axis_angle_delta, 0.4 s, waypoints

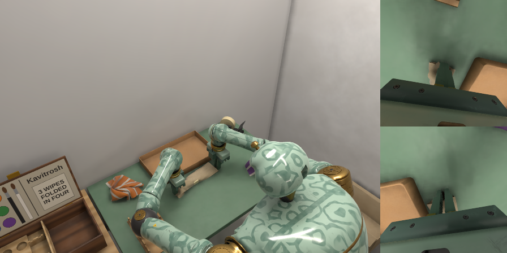R 600 -144 15, 1 1 -100, -100 -2 -1, 7. L 593 104 18, 1 -1 -100, 100 0 1, 0. Base. Camera -163 510 1087, 64 -43 -64, -58 -81 -4

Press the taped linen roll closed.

right position: -0.1 0.3 0.0; rotation: -0.17 -0.81 -0.56 0.1; gripper: 0.3
left position: 0.0 0.0 0.0; gripper: 0.0
base: 0.0 0.0 0.0
